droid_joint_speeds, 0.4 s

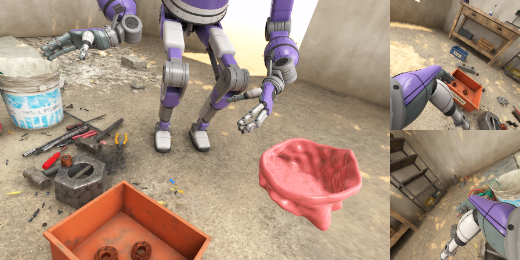R joints -21 35 -12 121 -64 -87 -150, 196 -431 456, 82 -44 -37, -49 -87 -6, 96, tips 15 -12 123, 21 106 124, 4 106 125, -13 107 122. L joints 18 25 -16 109 68 -34 9, 367 44 382, -13 -83 -54, -99 6 15, 96, tips 15 12 123, 21 -106 124, 4 -106 125, -13 -107 122. Torso joints 101. Camera 881 -257 652, -80 29 -52, 24 96 16

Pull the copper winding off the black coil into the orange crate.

[0.01, -0.13, 0.07, -0.08, -0.10, 0.14, 0.04, 0.00, 0.000, 0.000, 0.000, 0.000, 0.000, 0.000, 0.000, 0.000, 0.000, 0.000, 0.000, 0.000, 0.05, 0.16, -0.16, -0.01, 0.06, 0.22, 0.02, 0.00, 0.000, 0.000, 0.000, 0.000, 0.000, 0.000, 0.000, 0.000, 0.000, 0.000, 0.000, 0.000, -0.091]
